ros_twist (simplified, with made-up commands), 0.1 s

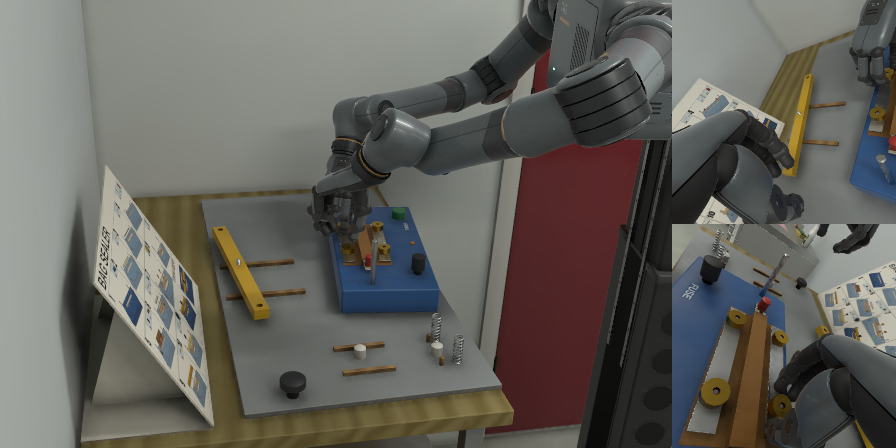R 500 -125 86, 0 0 -100, 33 95 0, 29, tips 16 24 124, 26 69 124, 6 69 124, -13 40 66. L 520 152 208, 0 0 -100, -82 57 0, 28, tips 17 -24 124, 26 -69 124, 6 -69 124, -13 -40 67. Base. Camera 591 1430 840, -4 -90 -44, -100 3 3

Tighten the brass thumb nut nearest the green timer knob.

right_twist: {linear: {x: 0.001, y: 0.000, z: 0.039}, angular: {x: 0.00, y: 0.00, z: 0.00}}
right_gripper: {position: 0.028}
right_thumb: {thumb_x: 0.000, thumb_y: 0.000, thumb_z: 0.000}
right_index: {index_x: 0.000, index_y: 0.000, index_z: 0.000}
right_middle: {middle_x: 0.000, middle_y: 0.000, middle_z: 0.000}
right_ring: {ring_x: 0.000, ring_y: 0.000, ring_z: 0.000}
left_twist: {linear: {x: 0.000, y: 0.000, z: 0.000}, angular: {x: 0.00, y: 0.00, z: 0.00}}
left_gripper: {position: 0.028}
left_thumb: {thumb_x: 0.000, thumb_y: 0.000, thumb_z: 0.000}
left_index: {index_x: 0.000, index_y: 0.000, index_z: 0.000}
left_middle: {middle_x: 0.000, middle_y: 0.000, middle_z: 0.000}
left_ring: {ring_x: 0.000, ring_y: 0.000, ring_z: 0.000}
cmd_vel: {linear: {x: 0.000, y: 0.000}, angular: {z: 0.00}}
